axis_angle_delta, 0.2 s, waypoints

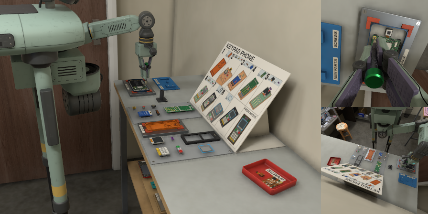R 576 263 933, 0 0 -100, -100 -3 0, 6. Base. Camera 26 -1025 1420, 40 81 -42, 90 -43 3

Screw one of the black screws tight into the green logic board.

position: 0.4 -0.1 -0.3; rotation: 0.00 0.00 -1.00 30.5; gripper: 0.0
base: 0.0 0.0 0.0
